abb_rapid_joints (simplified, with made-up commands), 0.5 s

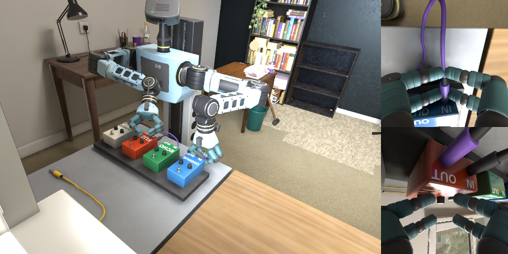R joints 98 -14 -96 89 45 -66 -9, 429 267 822, 63 48 -61, -61 79 0, 23, tips 18 -20 110, 19 19 109, -19 20 109, -19 -19 109. L joints 94 103 -88 117 -95 96 105, 340 492 768, 1 12 -99, -3 99 12, 0, tips 19 7 108, 19 -8 107, -19 -11 107, -19 12 108. Torso joints 473. Base. Camera 943 856 1324, -70 -51 -50, -62 78 6
T_ROB_R: MoveAbsJ [97.8,-14.4,-95.9,89.3,45.1,-65.9,-9.2], v10, fine, tool0;
T_ROB_R: g_MoveTo 22.7;
T_ROB_R: Set_thumb [18.4,-19.5,109.8];
T_ROB_R: Set_index [18.6,19.4,109.4];
T_ROB_R: Set_middle [-18.6,20.0,109.1];
T_ROB_R: Set_ring [-18.6,-19.5,109.0];
T_ROB_L: MoveAbsJ [93.5,103.3,-88.1,117.1,-95.2,95.9,104.9], v10, fine, tool0;
T_ROB_L: g_MoveTo 0.0;
T_ROB_L: Set_thumb [18.5,7.2,108.3];
T_ROB_L: Set_index [18.6,-7.7,107.5];
T_ROB_L: Set_middle [-18.6,-10.8,106.9];
T_ROB_L: Set_ring [-18.6,11.6,107.9];
Set_torso [473.0];
Set_base [0.0,0.0,0.0];

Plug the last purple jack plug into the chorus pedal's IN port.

T_ROB_R: MoveAbsJ [97.7,-14.6,-95.9,89.2,44.6,-65.8,-8.8], v10, fine, tool0;
T_ROB_R: g_MoveTo 25.4;
T_ROB_R: Set_thumb [19.4,-19.9,110.2];
T_ROB_R: Set_index [18.6,21.6,111.2];
T_ROB_R: Set_middle [-18.6,19.8,108.9];
T_ROB_R: Set_ring [-18.6,-20.2,108.8];
T_ROB_L: MoveAbsJ [93.5,103.8,-88.1,117.5,-95.2,95.9,104.9], v10, fine, tool0;
T_ROB_L: Set_thumb [18.6,-6.5,95.7];
T_ROB_L: Set_index [18.6,10.3,90.5];
T_ROB_L: Set_middle [-18.6,7.3,90.3];
T_ROB_L: Set_ring [-18.6,-7.4,90.9];
Set_base [-0.2,0.0,0.0];
